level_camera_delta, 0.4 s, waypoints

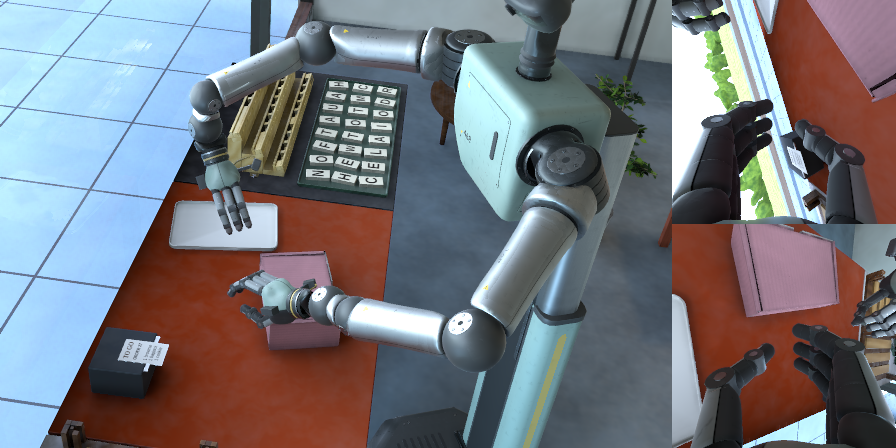R -134 1177 1528, 37 79 -49, 5 -54 -84, 21, tips 0 -20 145, 23 19 146, 0 19 146, -23 18 146. L -99 1197 1295, -73 45 51, 27 88 -39, 26, tips 0 22 145, 23 -21 147, 0 -21 147, -23 -21 147. Base. Camera 1344, 5 60 80, 100 -8 0

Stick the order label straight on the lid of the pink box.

R500500500500500500501t500500500i500500500m500500500r500500500 L430543397524478512501t500500500i500500500m500501501r500500500 B500500500
